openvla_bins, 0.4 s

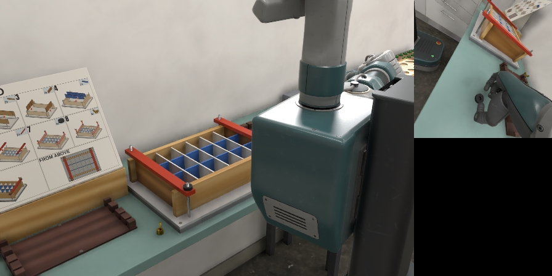R 389 11 1494, 2 90 44, -91 20 -36, 19, tips 17 23 106, 17 71 108, 6 44 74, -10 40 66, -22 39 59. Base. Camera 660, -3 -90 -43

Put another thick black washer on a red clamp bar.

128 139 134 128 126 127 50 128 128 128 128 128 128 128 128 128 128 128 128 128 128 128 128 128 128
